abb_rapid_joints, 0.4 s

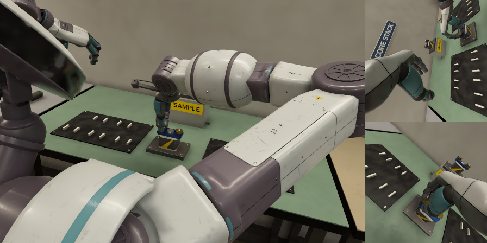R joints 150 37 -108 116 72 -62 68, 722 -9 956, 0 0 -100, 95 31 0, 16, tips 20 41 152, 34 75 154, 9 79 154. L joints 150 74 -85 125 78 -65 0, 685 298 1144, 50 27 -82, -65 75 -15, 68, tips 22 -14 154, 30 -102 155, 6 -102 155. Torso joints 288. Base. Camera -98 -341 1412, 86 27 -44, 34 -94 9
T_ROB_R: MoveAbsJ [150.0,37.4,-108.0,116.1,71.8,-61.6,67.8], vmax, fine, tool0;
T_ROB_R: g_MoveTo 15.5;
T_ROB_R: Set_thumb [20.5,41.2,152.5];
T_ROB_R: Set_index [34.0,75.3,153.9];
T_ROB_R: Set_middle [8.8,78.9,154.3];
T_ROB_L: MoveAbsJ [150.4,73.5,-85.5,125.2,77.6,-65.0,-0.2], vmax, fine, tool0;
T_ROB_L: g_MoveTo 67.6;
T_ROB_L: Set_thumb [21.8,-14.1,153.5];
T_ROB_L: Set_index [29.8,-102.0,155.0];
T_ROB_L: Set_middle [6.0,-102.1,154.7];
Set_torso [288.3];
Set_base [0.0,0.0,0.0];

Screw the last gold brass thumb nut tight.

T_ROB_R: MoveAbsJ [151.9,31.4,-109.1,115.7,70.4,-77.3,95.1], vmax, fine, tool0;
T_ROB_R: g_MoveTo 0.5;
T_ROB_R: Set_thumb [24.5,66.5,143.1];
T_ROB_R: Set_index [31.9,64.0,150.0];
T_ROB_R: Set_middle [8.3,65.1,148.4];
T_ROB_L: MoveAbsJ [150.6,73.3,-85.4,125.2,77.6,-65.2,-0.1], vmax, fine, tool0;
T_ROB_L: g_MoveTo 68.0;
T_ROB_L: Set_thumb [21.8,-14.2,153.5];
T_ROB_L: Set_index [29.8,-102.3,155.0];
T_ROB_L: Set_middle [6.0,-102.8,154.7];
Set_base [-0.1,0.0,0.0];
